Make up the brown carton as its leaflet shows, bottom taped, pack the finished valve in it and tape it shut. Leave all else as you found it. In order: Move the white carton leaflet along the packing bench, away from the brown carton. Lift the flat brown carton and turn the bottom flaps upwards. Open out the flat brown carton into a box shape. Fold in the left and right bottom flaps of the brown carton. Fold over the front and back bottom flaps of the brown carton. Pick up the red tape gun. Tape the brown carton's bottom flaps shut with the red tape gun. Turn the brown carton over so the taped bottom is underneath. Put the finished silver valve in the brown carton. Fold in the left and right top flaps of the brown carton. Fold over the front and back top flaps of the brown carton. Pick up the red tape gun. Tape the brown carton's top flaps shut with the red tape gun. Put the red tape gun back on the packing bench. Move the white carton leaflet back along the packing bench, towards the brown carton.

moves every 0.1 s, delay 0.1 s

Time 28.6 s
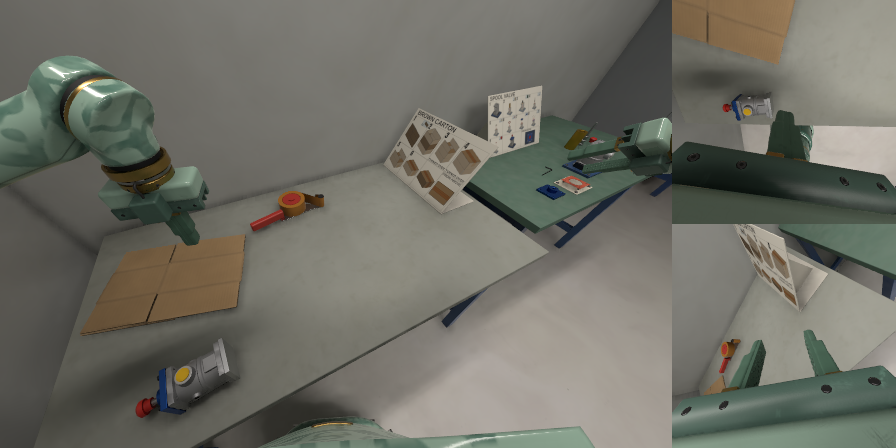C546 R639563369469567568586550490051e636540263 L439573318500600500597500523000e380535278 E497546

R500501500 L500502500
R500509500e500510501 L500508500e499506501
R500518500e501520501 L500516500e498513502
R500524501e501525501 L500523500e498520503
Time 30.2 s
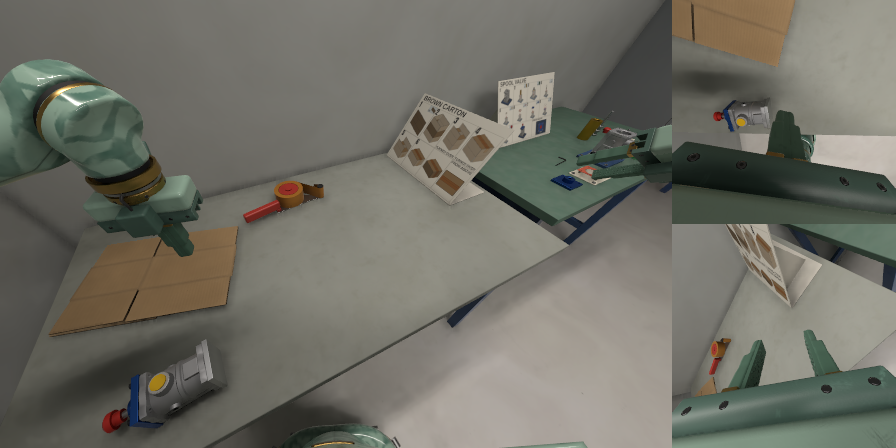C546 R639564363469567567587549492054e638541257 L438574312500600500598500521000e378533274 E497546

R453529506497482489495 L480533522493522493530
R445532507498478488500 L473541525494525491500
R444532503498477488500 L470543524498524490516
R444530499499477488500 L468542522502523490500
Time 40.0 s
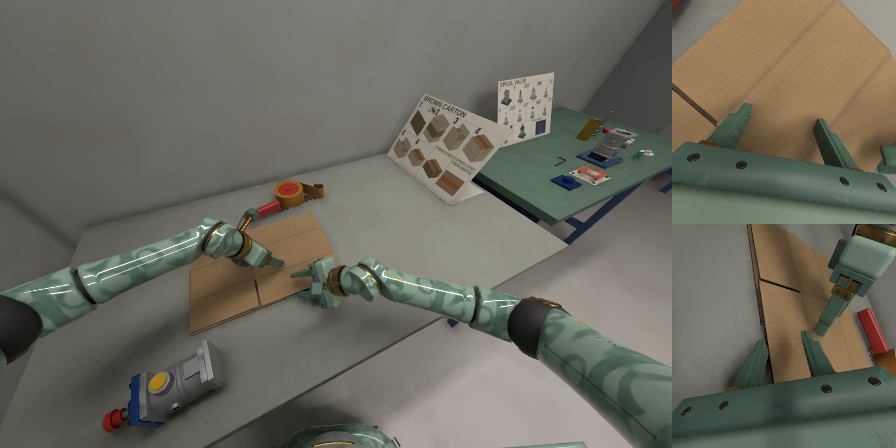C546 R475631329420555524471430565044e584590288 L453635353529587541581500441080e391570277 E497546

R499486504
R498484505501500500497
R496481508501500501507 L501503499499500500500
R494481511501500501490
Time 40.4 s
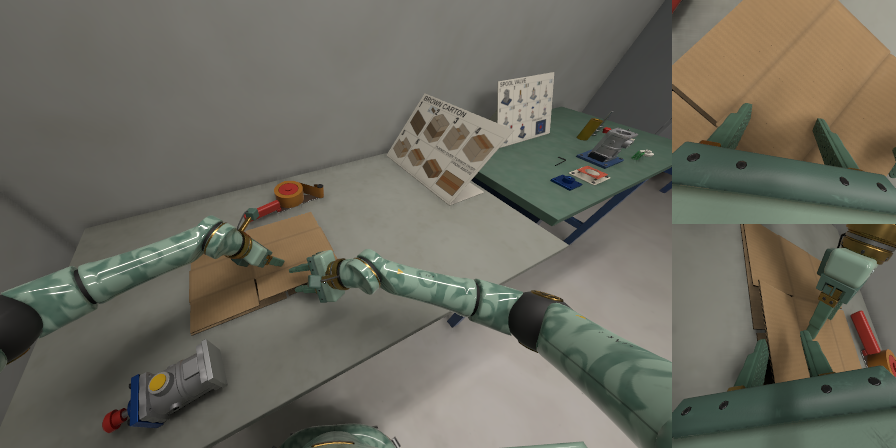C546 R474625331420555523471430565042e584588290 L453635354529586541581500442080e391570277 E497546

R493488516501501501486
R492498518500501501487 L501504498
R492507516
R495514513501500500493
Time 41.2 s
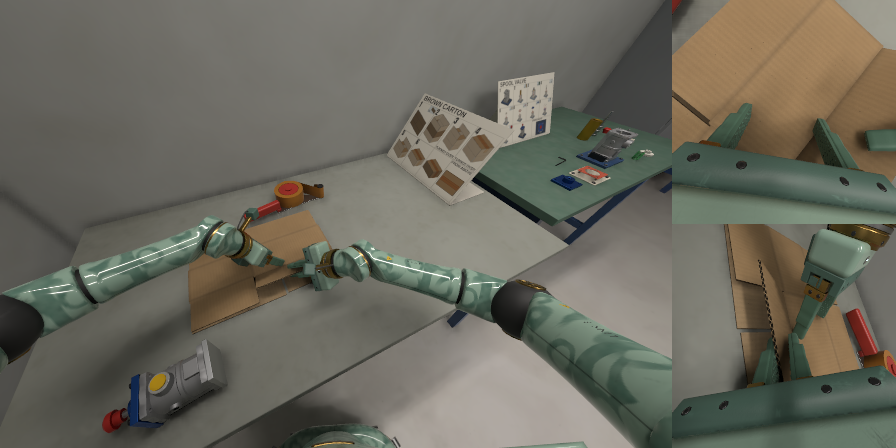C546 R471628338420555524471429565014e579587293 L453635354529586541581500442080e392570277 E497546

hold
R500499500500500500487
hold
hold
hold
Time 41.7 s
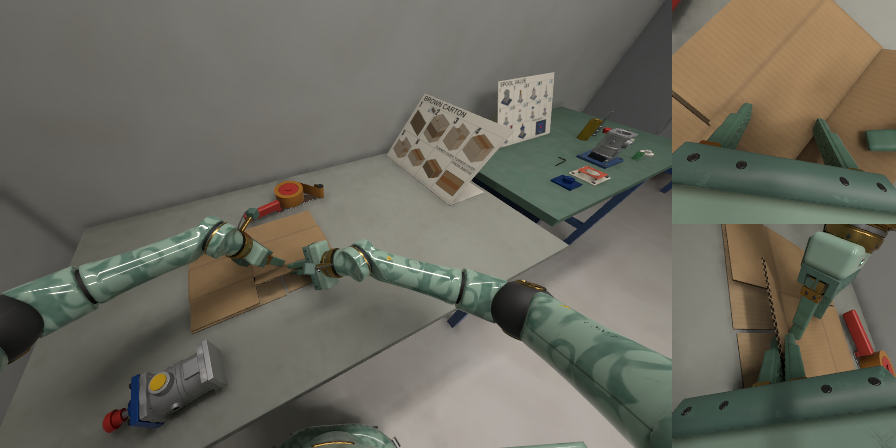C546 R470627339419553525472428563003e579587293 L453635354529586541581500442080e392570278 E497546

R501505497497500499500
hold
hold
L491484505
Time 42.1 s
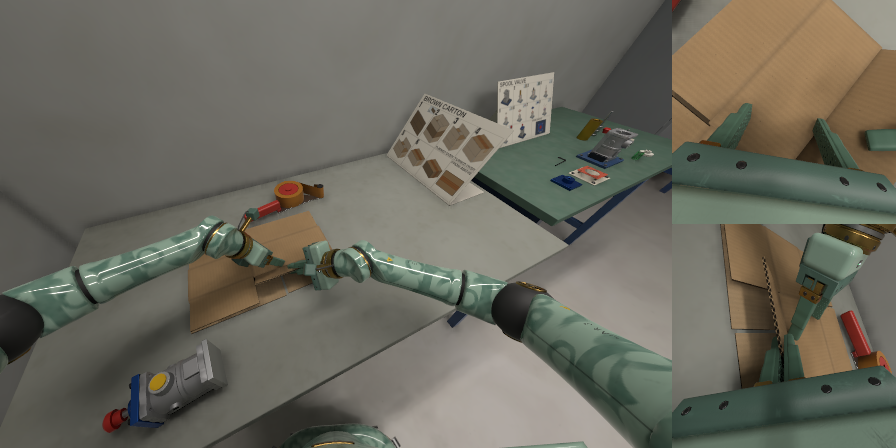C546 R470627339419552526473427563003e579587292 L453635354529586541581500442080e391570278 E497546

R501502497 L481465511
R501489497 L478454514
R501472497496500497500 L479454512499500500496
R502459498496501498500 L483455507498496500500
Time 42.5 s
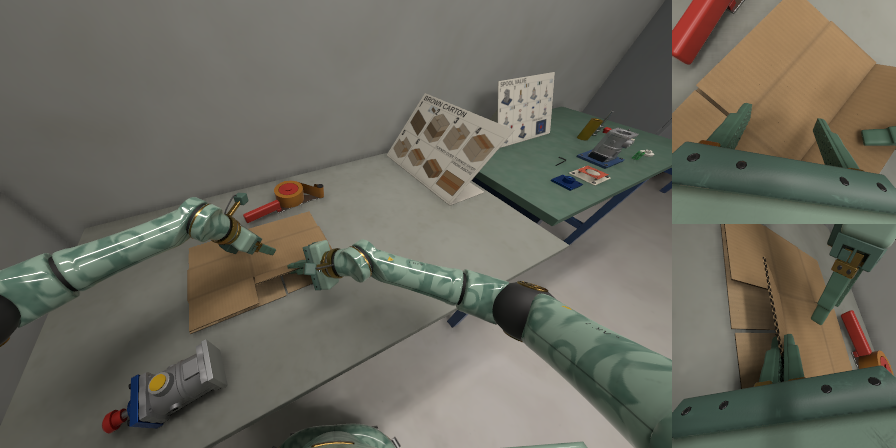C546 R471623338419554525472429564003e580585294 L446620358529587540581500442080e387561278 E497546

R503454499495503498500 L487457502496492500494
R504454498492504498500 L490460497493488501500
R504456497489505497500 L492461494492486501494
R505459496486505496500 L494461492492485501500
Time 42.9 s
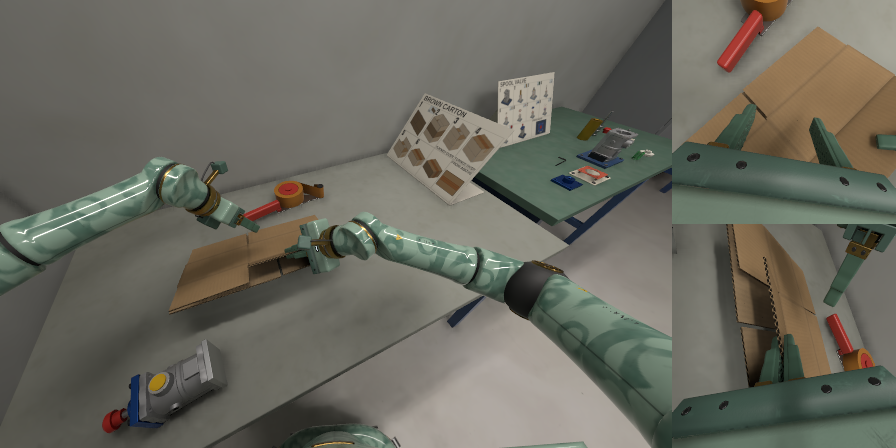C546 R472604338423559523473437572003e582575300 L440601358523590537589496454064e385551279 E497546

R505461495484505495500 L495460491491484501493
R506460496483506495500 L494461491491484502500
R507457496483507496500 L495461491491485502494
R507455495483508497500 L495460491491484501500
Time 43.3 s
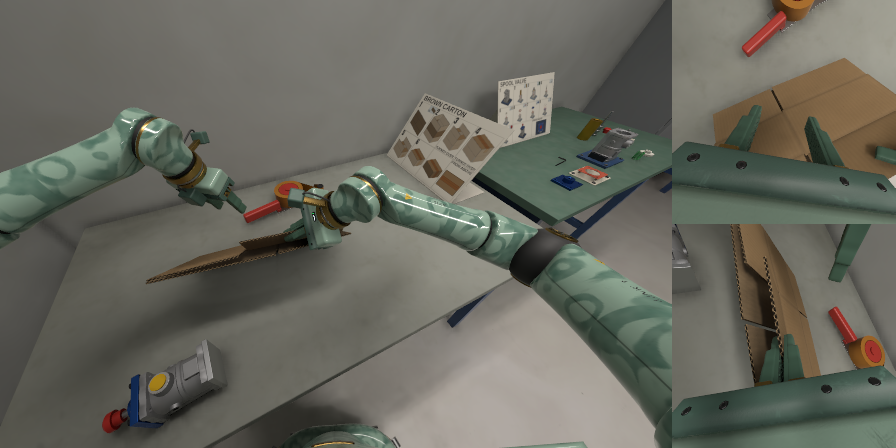C546 R475586336430570515477458588003e581562307 L437584355514594530597493477051e385541282 E497546

R507455494483508498500 L495460491492484501494
R509456493484509498500 L494460491492485501500
R511459493485510498500 L494460490491485501494
R512471495488512501500 L495460490491484501500
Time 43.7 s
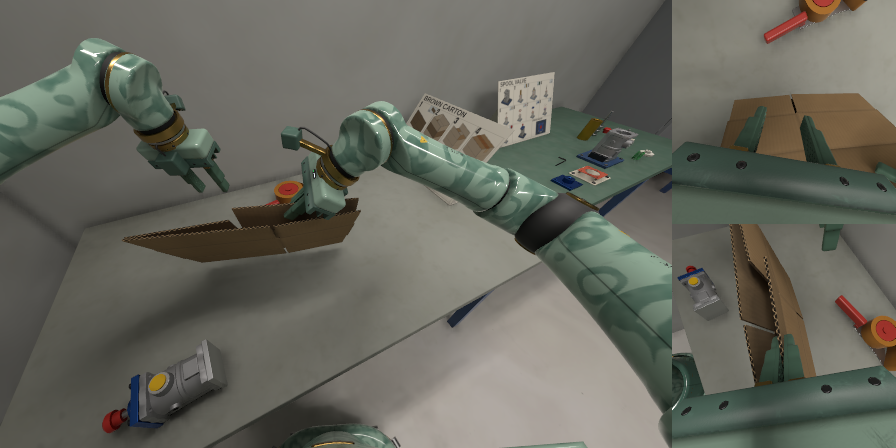C546 R479567333435576506488482598003e580550311 L435566351507598521600493501039e388529285 E497546

R511483497492515504500 L495460491491484502494
R511490496494517504500 L496460491491485502500
R513492495494518504500 L496460490492484501493
R514493495494517504500 L495460490492484501500
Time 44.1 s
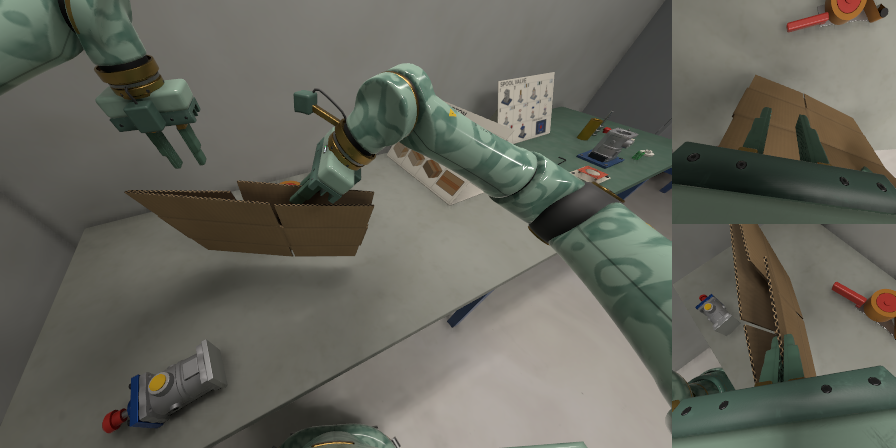C546 R484560332434574512513495599003e585550309 L432549347502600509597496525026e392516286 E497546

R514493495494517504500 L496463491492486501500
R515493495494517504500 L498477495495492501500
R515494495494517504500 L499492498
R514493496494517503500
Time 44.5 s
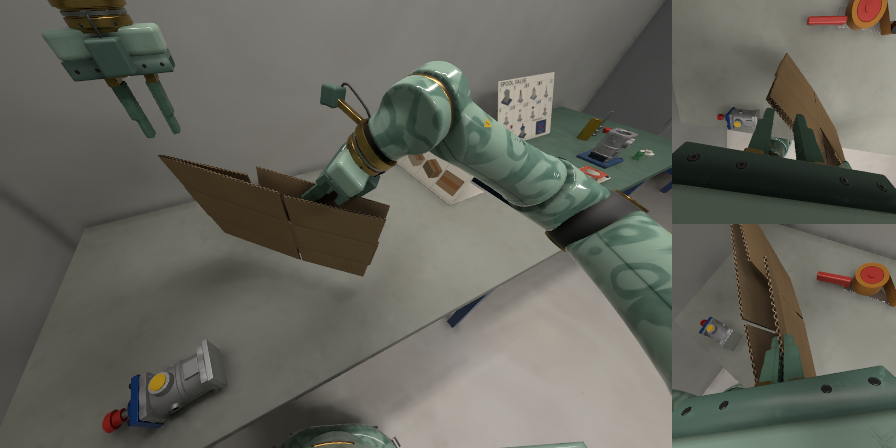C546 R491558330434572523539506592003e591551307 L431536344500600500591500541026e396507286 E497546

R514494495494517503500e507502496 L500500499500500500500
R515493495495517504500
R515493494495517504500
R515494494494518503500
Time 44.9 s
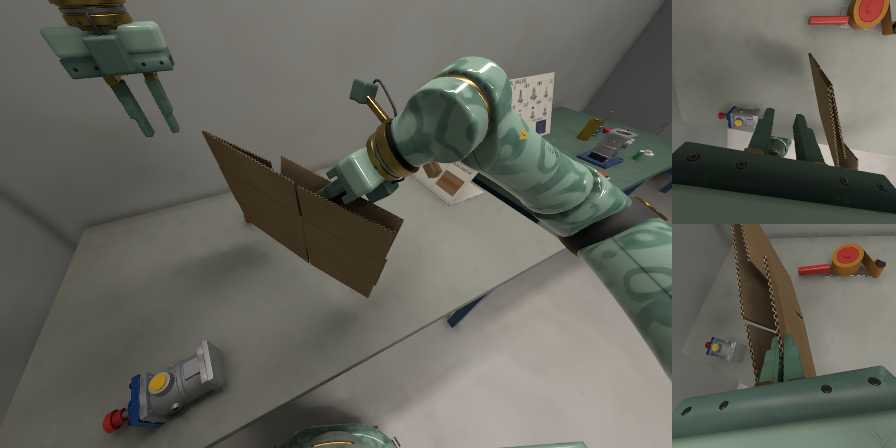C546 R498555328438571534561516578003e595551305 L431537344500600500591500541026e397507286 E497546

R515494495494518503500
R515494495495517504500
R516493494495517504500
R516493494494517503500
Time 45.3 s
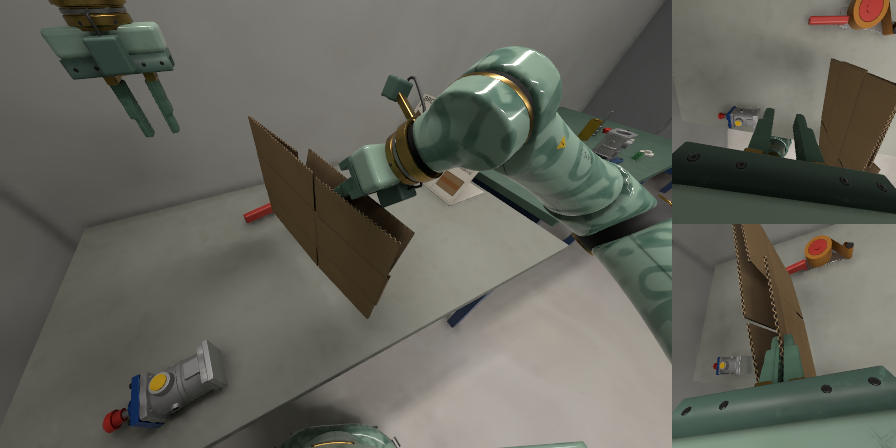C546 R505553326445571543578526556003e598549304 L431537344500600500591500541026e397507286 E497546

R515494495494516503500
R509496497497510502500
hold
hold
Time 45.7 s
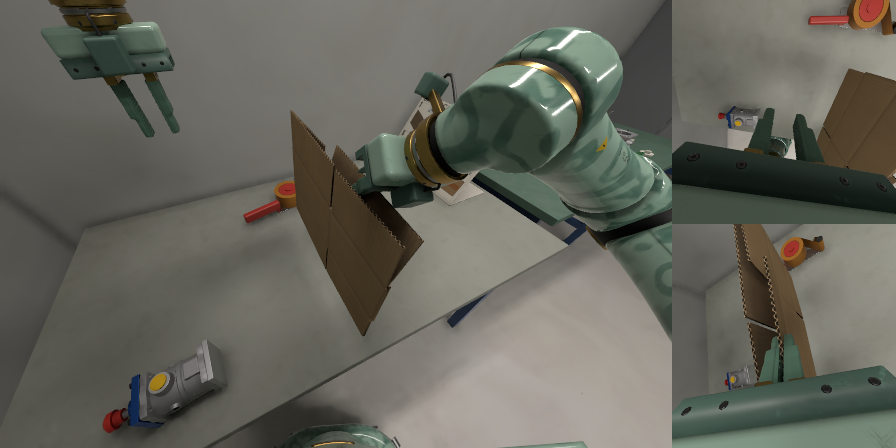C546 R510551324451573548586532538003e599546304 L431537344500600500591500541026e397507286 E497546

hold
B501499500
B503497499
B505493498
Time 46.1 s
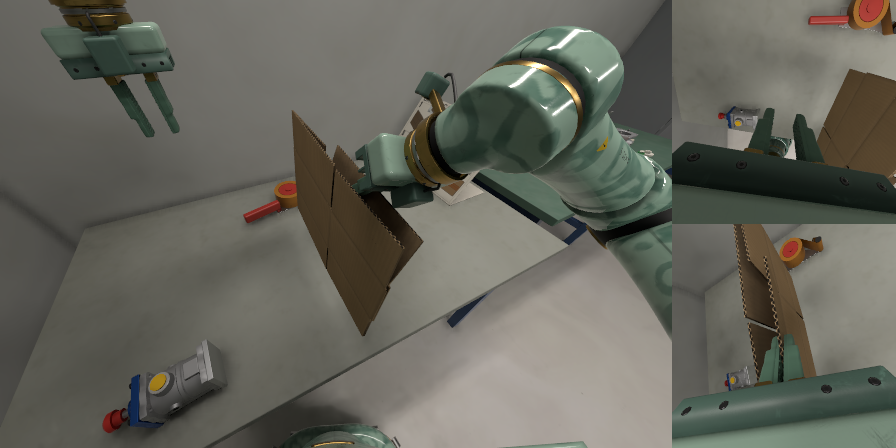C546 R510551324451573548586532539003e600546305 L431537344500600500591500541026e397507286 E497546

R501500500 B508489497
B511485496
R501500500500500501500 B514482494
B516479494
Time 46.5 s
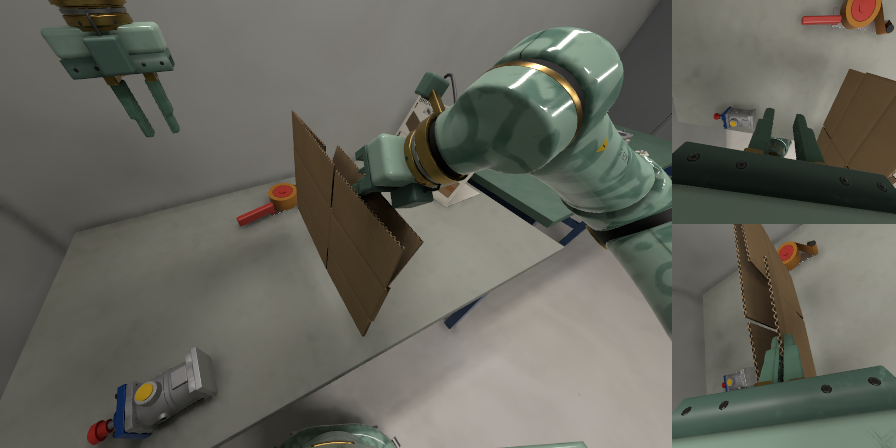C546 R510551324451573548586532539003e601547305 L431537344500600500591500541026e398507287 E497546

B518476493
B520473492
B521471492
B523469492
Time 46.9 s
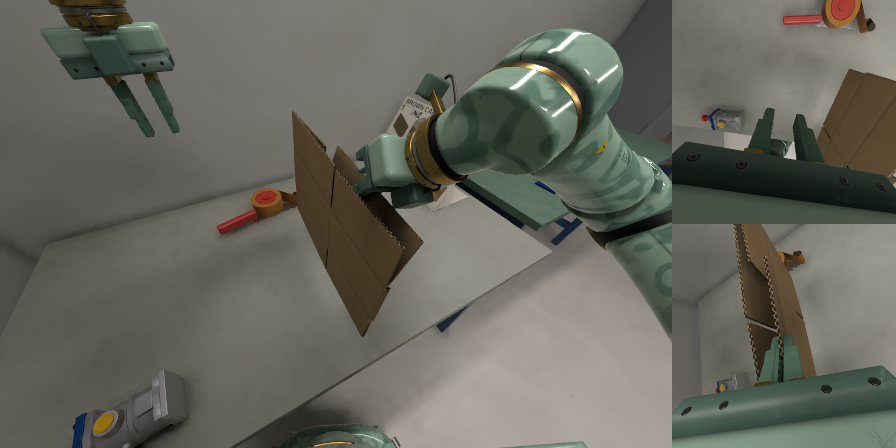C546 R510551324451573548586533539003e601547305 L431537344500600500591500541026e398507288 E497546

B524468491
B525467491
B525467491
B524467491
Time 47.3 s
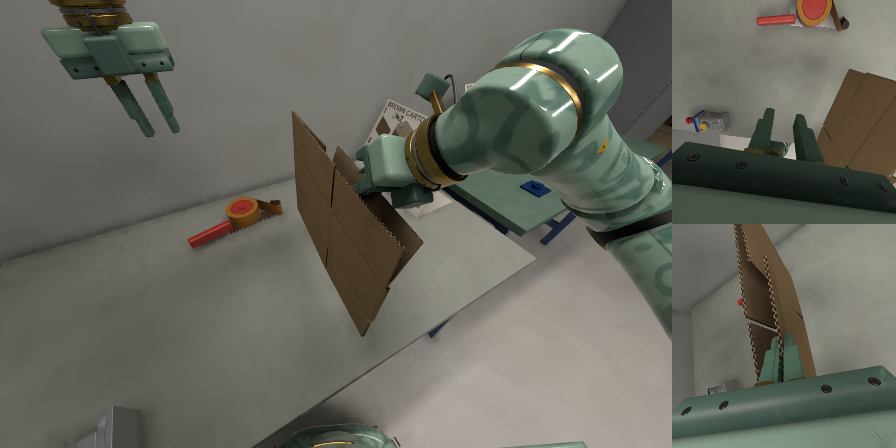C546 R510551324451573548586533539003e601547305 L431537344500600500591500541026e398507288 E497546

B524467491
L500499499 B524468491
B523470491
R500499500 B521472492
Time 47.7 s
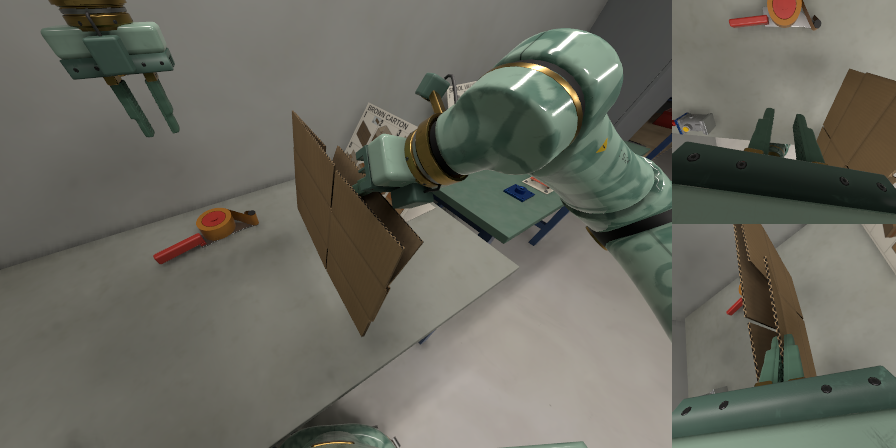C546 R510551324451573548586533539003e601547305 L431537344500600500591500541026e398507287 E497546

B519474493
B517477493
B515479494
B513482495
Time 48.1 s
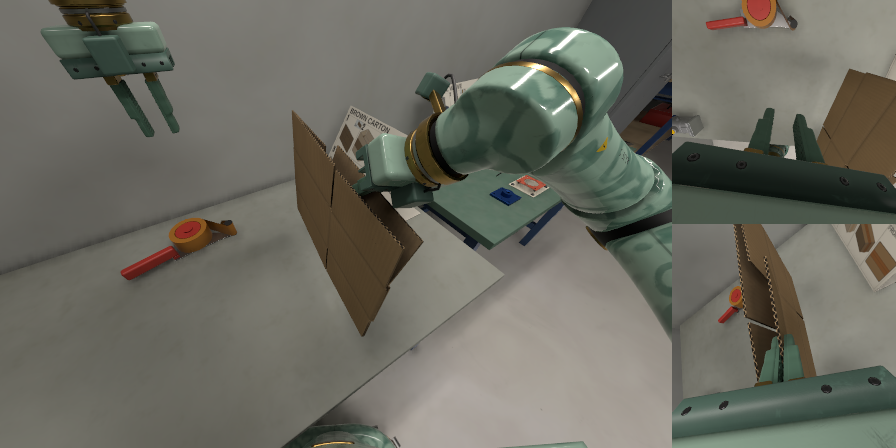C546 R509551324451573548586533539003e600547305 L431537344500600500591500541026e398507287 E497546

B511486496
B508490497
B505494499
R499499498501500500500
